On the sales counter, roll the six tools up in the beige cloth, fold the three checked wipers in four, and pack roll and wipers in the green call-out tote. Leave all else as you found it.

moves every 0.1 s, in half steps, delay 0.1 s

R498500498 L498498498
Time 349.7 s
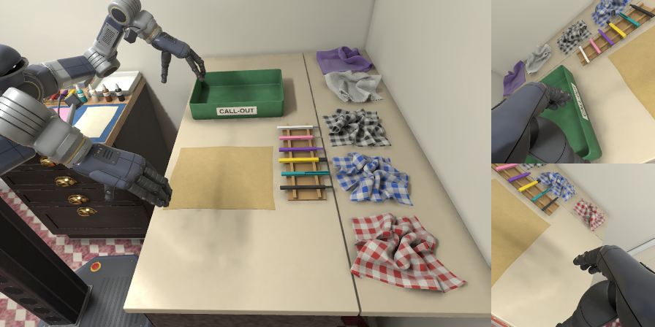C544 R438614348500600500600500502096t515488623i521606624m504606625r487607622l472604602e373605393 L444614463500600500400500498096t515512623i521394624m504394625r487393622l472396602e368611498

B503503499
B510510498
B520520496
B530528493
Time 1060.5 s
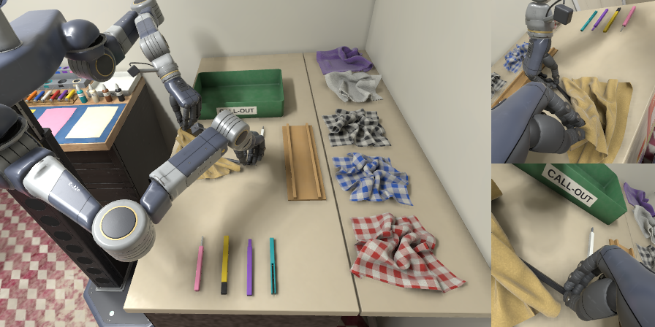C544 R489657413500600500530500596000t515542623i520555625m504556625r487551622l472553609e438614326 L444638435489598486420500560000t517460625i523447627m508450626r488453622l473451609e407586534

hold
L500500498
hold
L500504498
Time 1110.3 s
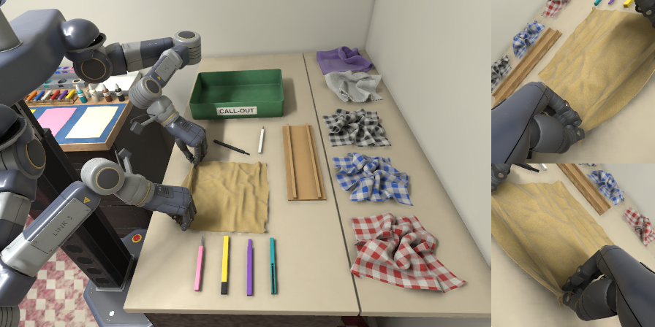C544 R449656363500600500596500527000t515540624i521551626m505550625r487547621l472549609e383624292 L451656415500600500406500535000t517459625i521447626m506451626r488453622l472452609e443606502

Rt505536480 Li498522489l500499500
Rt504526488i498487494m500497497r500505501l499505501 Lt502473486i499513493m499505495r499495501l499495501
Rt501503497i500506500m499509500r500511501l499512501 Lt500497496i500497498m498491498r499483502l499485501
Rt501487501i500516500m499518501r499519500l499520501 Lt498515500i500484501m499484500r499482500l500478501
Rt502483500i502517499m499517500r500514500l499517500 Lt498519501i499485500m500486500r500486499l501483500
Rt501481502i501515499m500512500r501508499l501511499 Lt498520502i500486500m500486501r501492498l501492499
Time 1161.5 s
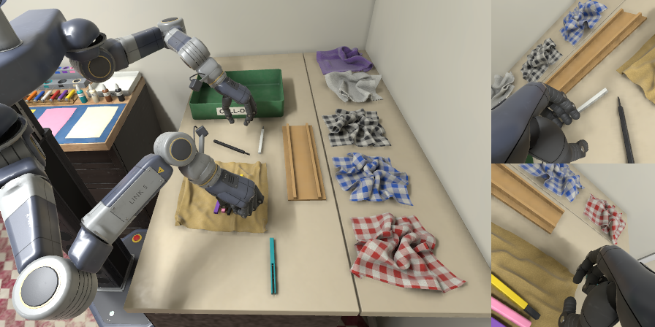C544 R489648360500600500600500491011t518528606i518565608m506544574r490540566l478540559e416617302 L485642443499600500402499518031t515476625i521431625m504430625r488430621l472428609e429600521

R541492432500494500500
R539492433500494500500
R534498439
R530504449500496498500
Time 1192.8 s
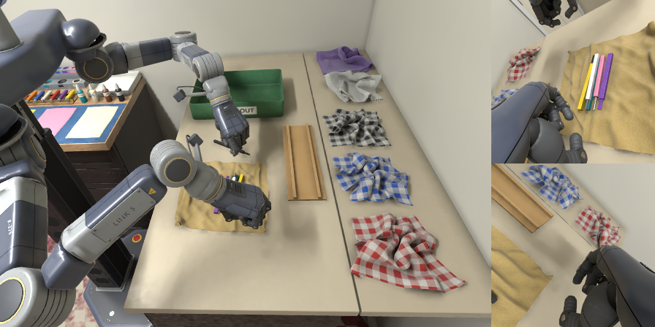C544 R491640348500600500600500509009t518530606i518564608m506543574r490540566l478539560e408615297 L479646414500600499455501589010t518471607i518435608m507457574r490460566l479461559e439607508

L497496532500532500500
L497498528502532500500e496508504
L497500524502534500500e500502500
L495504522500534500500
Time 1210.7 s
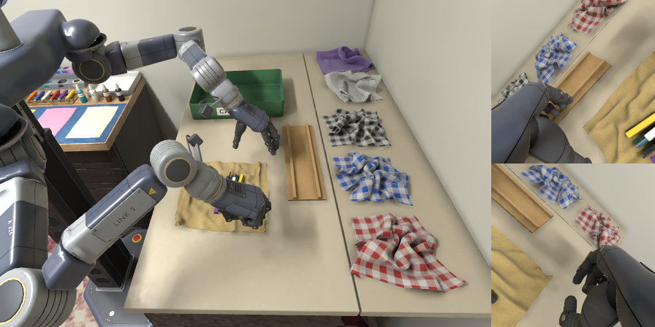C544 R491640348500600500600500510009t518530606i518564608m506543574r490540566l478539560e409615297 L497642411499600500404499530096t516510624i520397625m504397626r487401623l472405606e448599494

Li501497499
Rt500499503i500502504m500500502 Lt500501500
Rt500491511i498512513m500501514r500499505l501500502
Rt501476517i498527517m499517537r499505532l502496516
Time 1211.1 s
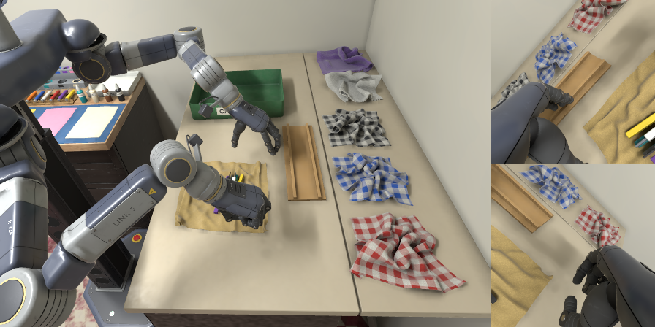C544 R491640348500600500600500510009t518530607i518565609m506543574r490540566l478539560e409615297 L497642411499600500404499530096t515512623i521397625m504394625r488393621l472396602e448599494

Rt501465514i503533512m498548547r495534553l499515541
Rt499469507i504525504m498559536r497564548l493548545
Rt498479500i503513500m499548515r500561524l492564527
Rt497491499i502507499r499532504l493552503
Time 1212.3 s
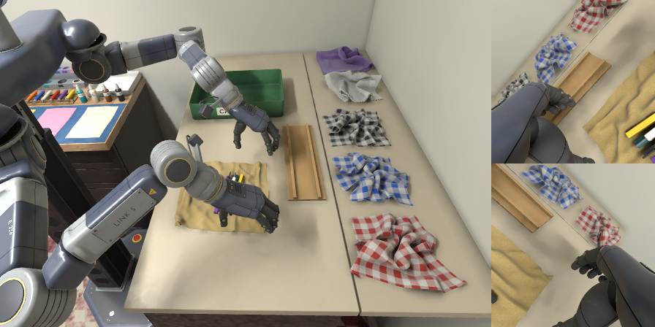C544 R491640348500600500599500510079t515499624i521592626m504594625r487594622l473589609e409616297 L497642410499600500404499530075t515496624i521408626m504405625r488405621l472404606e448599494

R502506508500498500500t500513500i500490500m500488500r500488500l500487500 Lt500486500i500511500m500512500r500512500l501510502
R504506508500498500500t500513500i500490500m500488500r500488500l500489500 L500504500t500487500i500511500m500512500r500512500l500510502
R504504508500496500500t500511500i500489500m500488500r500488500 L500504500t500491500i500512500m500512500r500512500l500513500
R504504510t500510500i500493500m500490500r500495500 L500504500t500499500i500512500m500512500r500511500l500512500
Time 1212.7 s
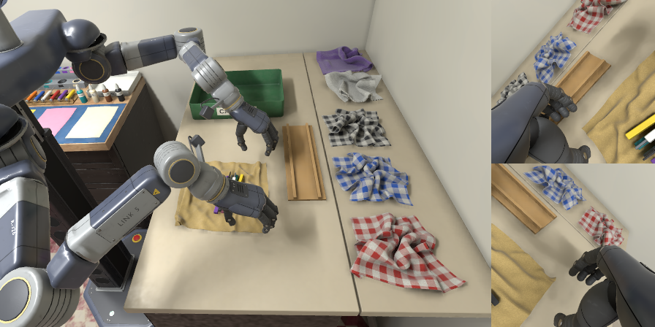C544 R493641350500600500599500512050t515514624i521580626m504580625r487580622l473575609e410616298 L497644410499600500405499530047t515481624i521419626m504420625r488420621l472415609e448600493

R502506510500498500500t500505499i500496499m500498499r500495500 L500504502t500499500i500505500m500505500r500505500l500510500
R502506508500496500500t500498500i500498500m500499500r500499500 L500504502t500499500i500505500m500504500r500504500
R504506508t500502500i500497500m500499500r500497500 L500502500
R504506508500498500500t501516497i500490498m500494499r500498500 L500502500t500499500m500501500
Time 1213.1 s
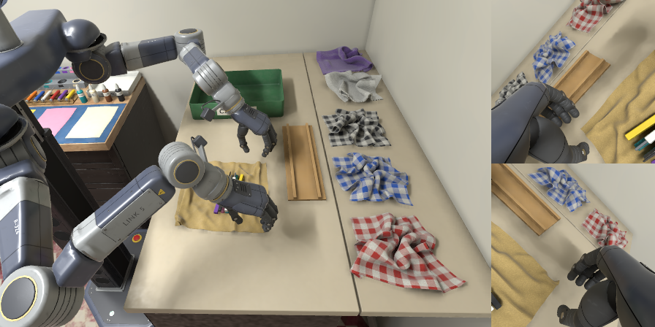C544 R493643351500600500599500514039t515521624i521574625m504574625r487574622l472574609e411617299 L498644410499600500404499530037t515479624i521427626m504428625r488427622l472427609e448601493

R504504508500498500500t500503500i500498500m500498500 L500504500t500491498i500506498m500503499
R504504510500496500500 L500504500t500499500i500501500m500501500
R504506510 L500504500i500499500
R502506508498498500500 L500504500m500499501
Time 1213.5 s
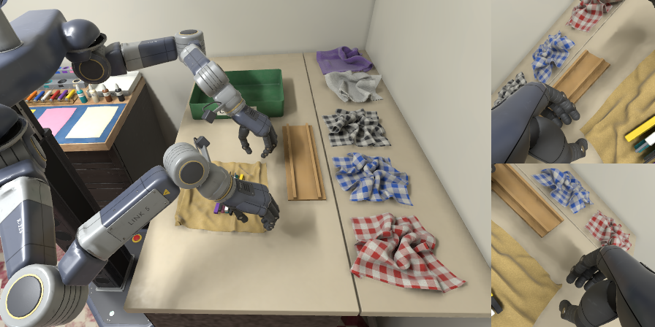C544 R495644353499600500599501517030t515526624i521570625m504571625r487572622l472574609e412618300 L498646410499600500404499530027t515473623i521433625m504431625r488429621l472427609e448601493

R502506508498498500500 L500504500
R504504508500496500500 L500504500e500498500
R504504510 L500504500e500498500
R502506510500498498500 L502502500e500502500
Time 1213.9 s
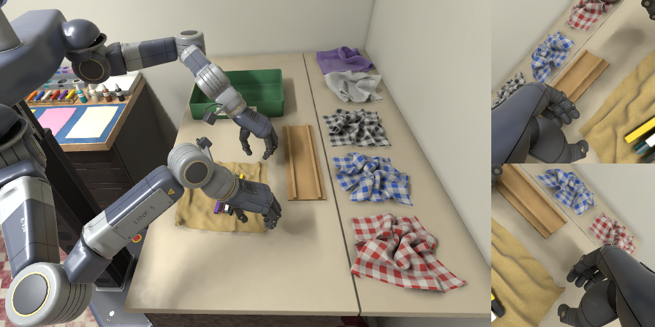C544 R496646355499600500598501519034t515523624i521571626m504572625r487572622l472574609e413618301 L499647409499600500405499530032t515477624i521430625m504430626r488429621l472427609e448601493

R504506508500496498500 L500504500e500504500
R504504508500496500500 L500502500
R502504508 L500502500500502500500
R500504506500498500500 L500502502
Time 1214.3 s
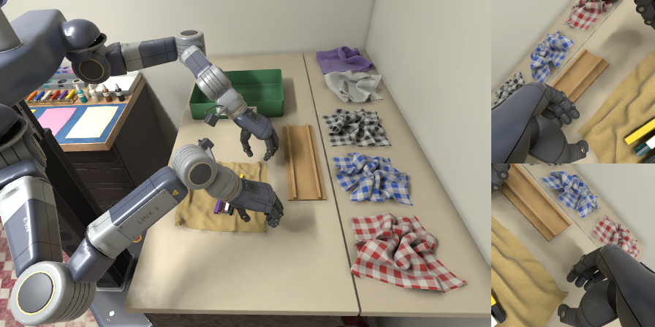C544 R497647356499600500598501521034t515523624i521571626m504572625r487572622l472574609e414619302 L499648409499600500404499530032t515477624i521430625m504430626r488429621l472427609e448602492

R500502504 L498502502
R500500504
hold
hold
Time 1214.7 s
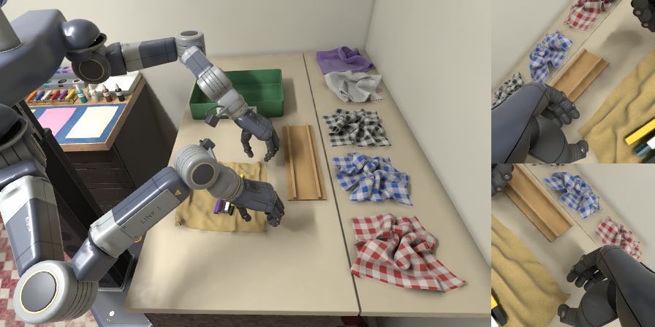C544 R498648357499600500598501522034t515523624i521571626m504572625r487572622l472574609e415619302 L499648409499600500405499530032t515477624i521430625m504430626r488429621l472427609e448602492

R498502502t500499500i500501500 L498502500t500498500i500501500m500502500r500501500l500501500
R498504502 L498504500500498500500t500496500i500502500r500503500l500503500
R498508502500502500500 L498508502t501488498i500506499m500504499
R498510502 L498510502500498500500t500496499i500502499m500502499
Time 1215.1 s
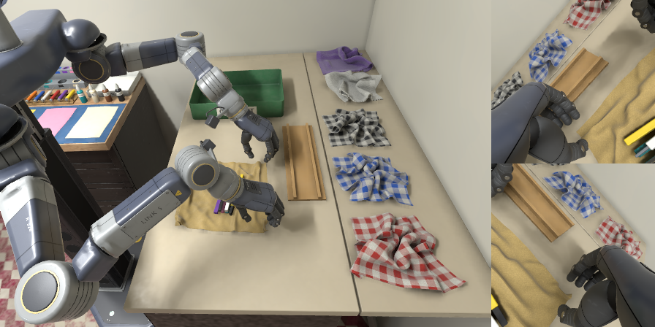C544 R498649357499600500598501522035t515522624i521572626m504572625r487572622l472574609e415620302 L499649409499600500405499530028t515474624i521431625m504431626r488431621l472429609e448602492

R498514504500502500500 L496514500500496500500t500502500i500501500m500501500
R498516504498504500500e502502502 L496518500500496500500i500498501m500499500
R498518504498504500500e502502502 L496518500500496500500
R498518504500504500500e500508502 L496518500
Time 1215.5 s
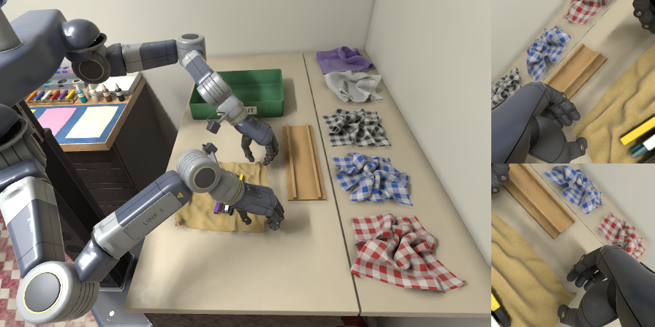C544 R498653358499600499598501519035t515522624i521572626m504572625r487572622l472574609e414621303 L499653409499600500404499527026t515474624i521432625m504432625r488432621l472430609e448604491

R498516502 L496516500500498500500
R498512502500502500500 L498512500500496500500
R498508502 L498508502
R498506502500502500500 L498506502
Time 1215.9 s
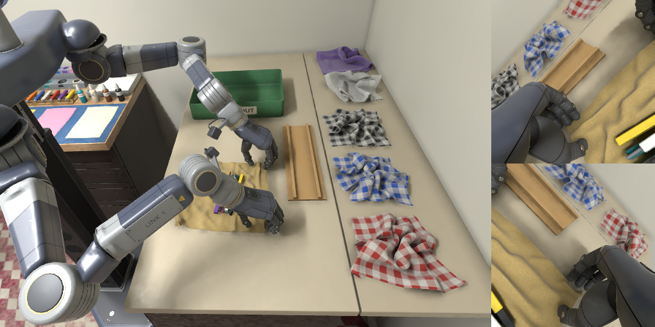C544 R498657358499600500598501517035t515522624i521572626m504572625r487572622l472574609e414623303 L499657409499600500403499525027t515474624i521432626m504432625r488432621l472430609e448606491

R498502502
hold
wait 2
R498502502 L498502502
R498504502 L498504502
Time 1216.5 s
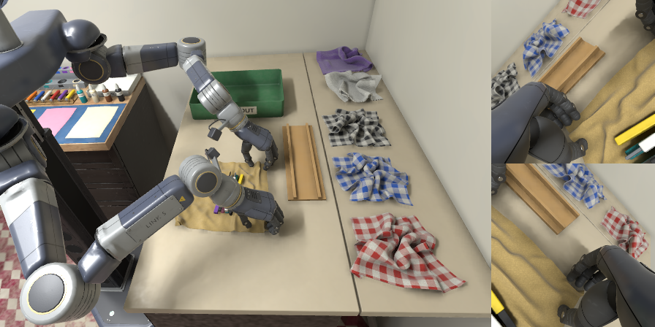C544 R498657358499600500599501517035t515522624i521572626m504572625r487572622l472574609e414623303 L499657409499600500403499525027t515474624i521432626m504432625r488432621l472430609e448607491

R498506500 L498504502
R498506500 L498506502
hold
hold
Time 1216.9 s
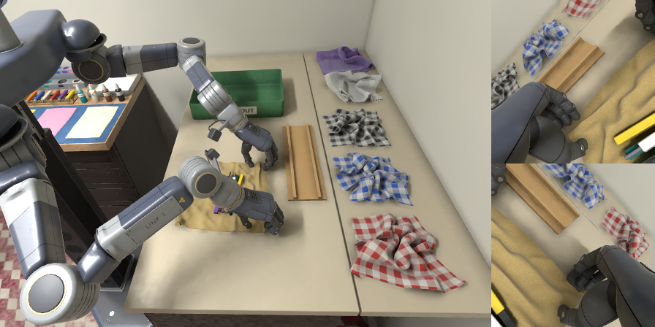C544 R498658358499600500599501517035t515522624i521572625m504572625r487572622l472574609e414624303 L499658409499600500403499525027t515474624i521432625m504432625r488432621l472430609e448607491

hold
Rt500504500i500495500m500496500r500495500l500495500 Lt500496500i500505500m500504500r500505500l500505500
R498506500
R496508500t500504500i500495500m500496500r500494500l500495500 Li500505500m500504500r500505500l500506500
Rt500504500i500494499m500496500r500494500l500495500 Lt500497500i500505500m500504500r500505500l501506500
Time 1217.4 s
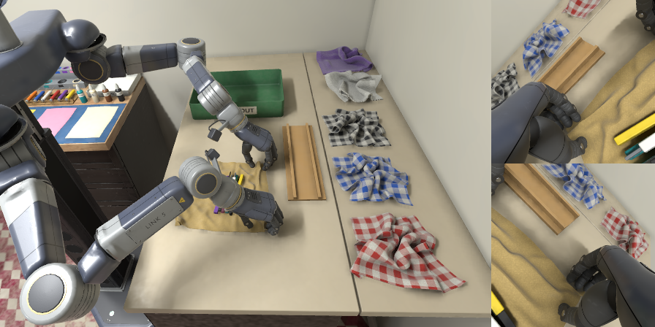C544 R498658358500600500599500517030t515525624i521570626m504568625r487568622l472570609e414624303 L499658409499600500403499525021t515471624i521436625m504435625r488436622l472434609e448607491

Rm500496500r500494500l500495500 Lt500497500i500505500m500504500r500505500l501506500
R496506500t500503500i500494500m500496500r500494500l500495500 Li500505500m500504500r500505500l500506500
Rt500504500m500495500r500494500l500495500 Lt500497500i500505500m500504500r500505500l500506500
Ri500496500m500496500r500494500l500495500 Lt500496500i500505500m500504500r500505500l500506500
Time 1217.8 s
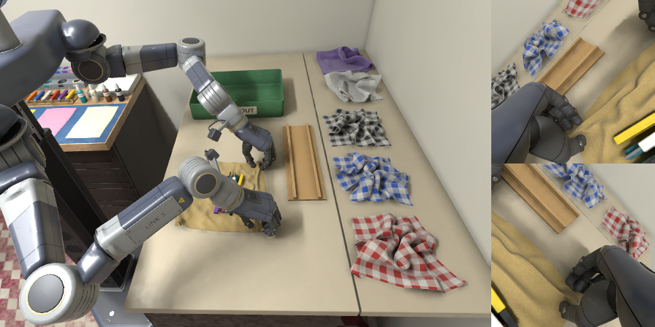C544 R498658358499600500599501517022t515527624i521564625m504564625r487561622l472564609e414624303 L499658409499600500403499525013t515469624i521442625m504440625r488442622l472441609e448607491

R498508502t500504500i500495500m500495500r500494500l500495500 Li500505500m500504500r500505500l500506500
Rt500504500i500495500m500495500r500494500l500495500 Lt499496500i500505500m500504500r500505500l500506500
R496506500t500504500i500495500m500495500r500494500l500495500 Lt499496500i500505500m500504500r500505500l500505500
Rt500504500i500494500m500495500r500494500l500494500 Lt500496500i500505499m500504500r500505500
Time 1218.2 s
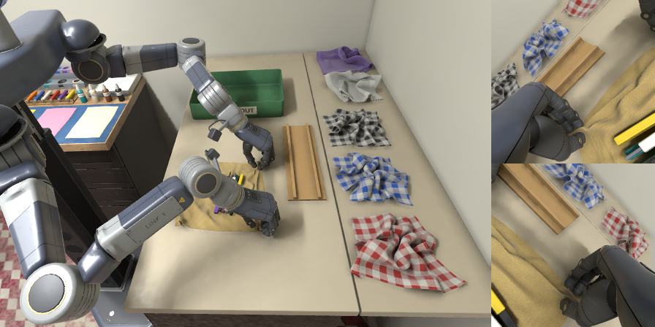C544 R498658358500600500599500517013t515531624i521561626m504558625r487554622l472558609e414624303 L499658409499600500403499525004t515465624i521447626m504445625r488448622l472449610e448607491

Rt500505500i500493499m500495500r500494499l501494500 Lt500495500i500505498m500504500r500505500
Rt500505500i500493499m500495500l501494500 Lt500494500i500504499m500505500r500503500
Rt500505500i500493499m500495500l501495500 L498504502t500499500i500504499m500505500
Rt500505500i500495500m500495500r500499500 L498504502m500506500
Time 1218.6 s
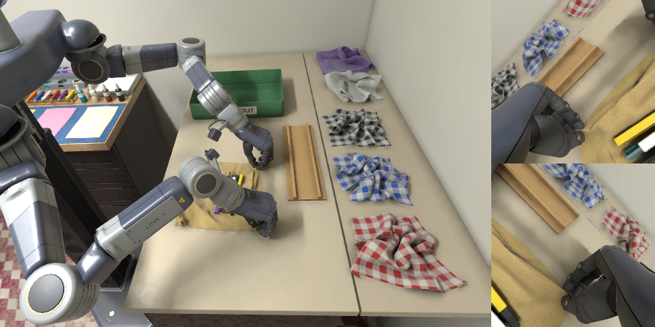C544 R498658358499600500599501517003t515536625i521554625m504552626r487547621l472551610e414624303 L499657409499600500403499525000t515463625i521449626m504448626r488453622l472451610e448607491

Rt500506500i500495500m500494500 Lt502482494i499509497m501505498
Rt500502499i500494498 Lt504467486i498515493m501507495
Rt501518494i499491496m501494497 Lt506456477i497521489m501510493
Rt503534485i498483492m502490494
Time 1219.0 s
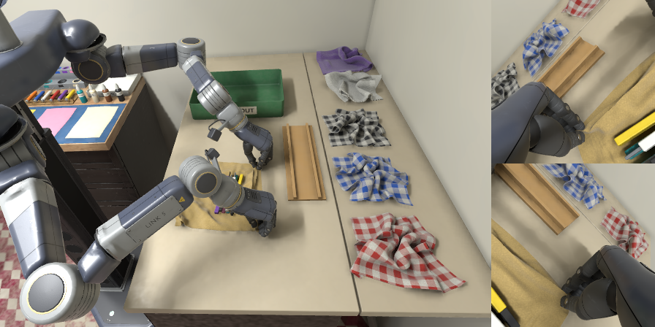C544 R498657358499600500599501517000t515534626i522549625m503549627r487547621l473549609e414624303 L499657409499600500403499525000t515462625i521450626m504450626r488453622l472451610e448607490

R496506500t505545476i497479489m502488492
Rm501487493 L498506502i497523488
Rt506542477
hold
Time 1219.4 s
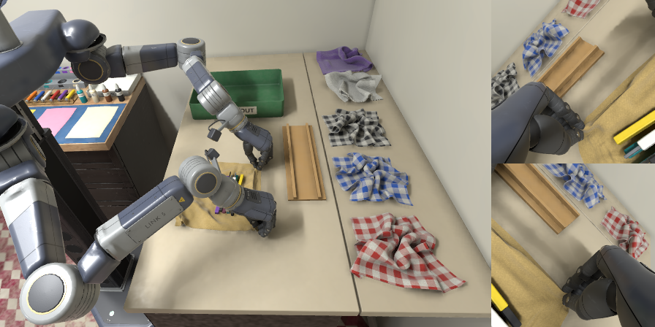C544 R498657358499600500599501517000t514539625i521551626m505549626r487547621l473549609e414624303 L499658409499600500403499525000t515460625i522449626m502451625r488453622l472451610e448607491

hold
hold
hold
R498504502
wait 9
R498506502
hold
hold
hold
hold
hold
hold
hold
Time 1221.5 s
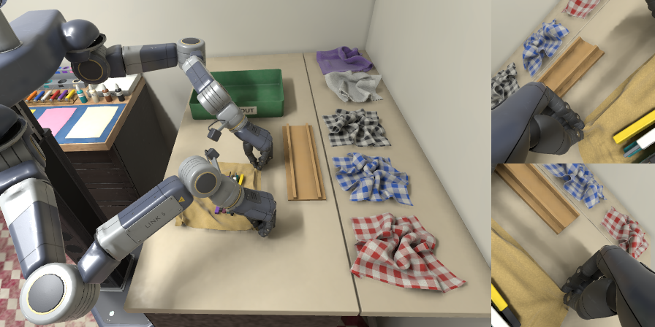C544 R497657358499600500599501517000t513540624i522550626m505549627r487547621l473549609e414624303 L499658409499600500403499525000t515460625i522449626m502451625r488453622l472451610e448607491

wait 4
R498504500500500500500 L498504502500500500500
R496500500 L498502502
R494496502500500498500 L496498502500500498500
R494492502500500496500 L492494502
R492486502500500496500 L492488504498500496500
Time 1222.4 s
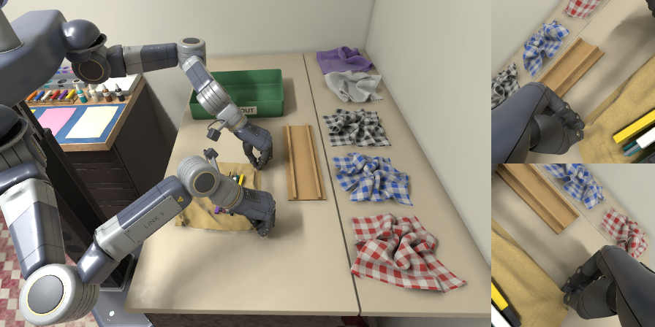C544 R497657358501600500599499517000t513541624i522550626m505550627r487547621l473549609e413624303 L498657409500600500403500525000t515459624i522449626m502451625r488453622l472451610e448607491

R490482500500500496500 L490484502498500494500
R488482502502500496500 L488484502
R486484501502500494500 L488486502498500496500
R484486501500500494500 L488488502498500496500
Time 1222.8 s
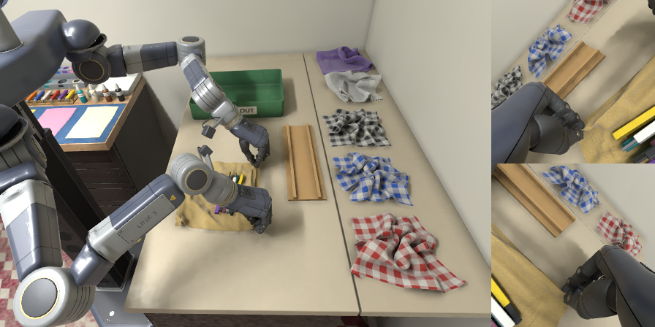C544 R495653358503600501599497517000t513541624i521550625m505550627r487547621l473549609e412624302 L497654409503600499403503525000t515459624i522449626m502451625r488453622l472451610e448606492

R484486501500500496500 L488488504500500496500
R484486503500500496500 L486488503498500494500
R482488503500500496500 L486488501498500494500
R482488501500500496500 L484490501498500496500
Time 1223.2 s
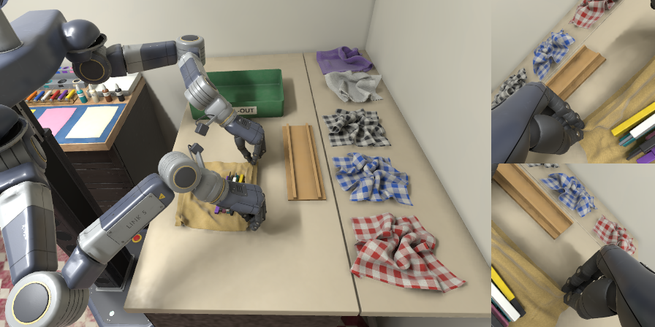C544 R492650358508600501598492517000t513541624i521550625m505550627r487547621l473549609e408625300 L494652409507600498403508525000t515459624i522449626m502451625r488453622l472451610e447606494

R482490501502500494500 L484490501498500496500
R482492501502500494500e484502493 L484492501498500494500e498494504
R480492501500500496500 L484494501
R478494503500500496500 L484496503500500496500
